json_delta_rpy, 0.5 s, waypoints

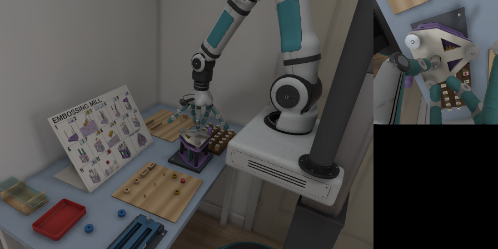R 406 -52 190, 0 0 -100, 42 -91 0, 34, tips 0 -25 147, 113 -37 129, 14 20 146, -15 20 147, -113 -36 129. Base. Camera -65 792 686, 47 -75 -46, -83 -55 5

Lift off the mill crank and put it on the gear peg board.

{"arm": {"position": {"x": -0.6, "y": 0.7, "z": -34.2}, "rotation": {"roll": -0.1, "pitch": 0.0, "yaw": -0.1}, "grip": 0.20, "thumb": {"thumb_x": 0.0, "thumb_y": 2.0, "thumb_z": 0.0}, "index": {"index_x": -0.5, "index_y": 0.2, "index_z": -0.3}, "middle": {"middle_x": 0.0, "middle_y": -1.0, "middle_z": 0.0}, "ring": {"ring_x": 1.0, "ring_y": -1.0, "ring_z": 0.0}, "little": {"little_x": 0.7, "little_y": -0.1, "little_z": 0.1}}, "base": {"forward": 0.0, "left": -0.1, "turn_left": 0.0}}
